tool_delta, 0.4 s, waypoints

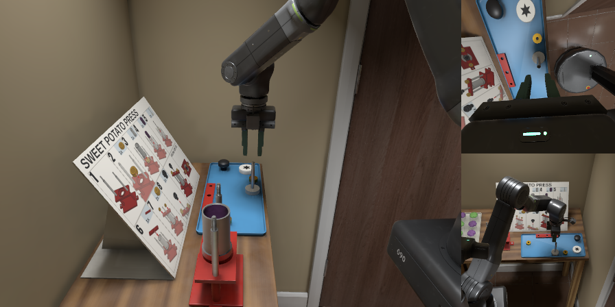R 58 353 770, 0 100 0, 100 0 -9, 28. Base. Camera 498, 0 43 91, 100 0 0

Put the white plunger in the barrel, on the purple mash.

R516502515500501500500 B500500500
